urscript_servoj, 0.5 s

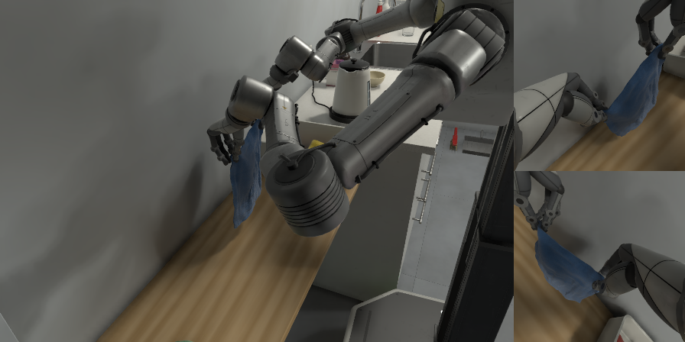R joints 59 35 -72 120 30 -80 79, 572 25 290, -3 8 -100, 95 31 0, 0, tips 18 49 133, 18 63 136, 6 57 134, -11 55 131. L joints 37 63 -52 129 38 -65 58, 573 216 290, -2 -8 -100, -96 29 0, 0, tips 17 -43 135, 25 -56 136, 7 -55 136, -11 -51 132. Torso joints 928. Camera 139 1014 818, 35 -77 -54, -92 -38 -6
servoj([1.0249, 0.6066, -1.2642, 2.0951, 0.5308, -1.3931, 1.3867]) # right
rq_move(255) # right
set_thumb([0.018, 0.049, 0.133]) # right
set_index([0.018, 0.063, 0.136]) # right
set_middle([0.006, 0.057, 0.134]) # right
set_ring([-0.011, 0.055, 0.131]) # right
servoj([0.6377, 1.1060, -0.9003, 2.2583, 0.6715, -1.1313, 1.0163]) # left
rq_move(255) # left
set_thumb([0.017, -0.043, 0.135]) # left
set_index([0.025, -0.056, 0.136]) # left
set_middle([0.007, -0.055, 0.136]) # left
set_ring([-0.011, -0.051, 0.132]) # left
set_torso([0.928])

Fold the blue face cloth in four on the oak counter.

servoj([0.9813, 0.6060, -1.2927, 2.0503, 0.4780, -1.3355, 1.3753]) # right
set_thumb([0.021, 0.076, 0.118]) # right
set_index([0.021, 0.040, 0.127]) # right
set_middle([0.006, 0.051, 0.131]) # right
servoj([0.6088, 1.0909, -0.9353, 2.2015, 0.6235, -1.0686, 1.0034]) # left
rq_move(254) # left
set_thumb([0.022, -0.080, 0.117]) # left
set_index([0.020, -0.034, 0.126]) # left
set_middle([0.006, -0.043, 0.130]) # left
